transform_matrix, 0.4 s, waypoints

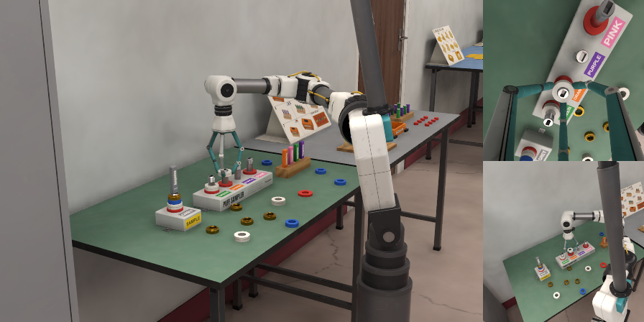R 531 -326 96, 0 0 -100, -87 50 0, 42, tips 0 -28 199, 23 14 199, -23 13 199. Base. Camera 181 1844 795, 13 -95 -29, -99 -13 -2
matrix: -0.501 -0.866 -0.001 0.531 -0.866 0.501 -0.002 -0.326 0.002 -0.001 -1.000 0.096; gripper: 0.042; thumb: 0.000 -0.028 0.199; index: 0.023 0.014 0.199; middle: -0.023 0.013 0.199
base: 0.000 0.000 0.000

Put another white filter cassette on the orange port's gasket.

matrix: -0.499 -0.867 0.001 0.531 -0.867 0.498 -0.003 -0.326 0.002 -0.002 -1.000 0.068; gripper: 0.028; thumb: 0.000 -0.018 0.196; index: 0.012 0.004 0.195; middle: -0.012 0.006 0.196
base: 0.000 0.000 0.001
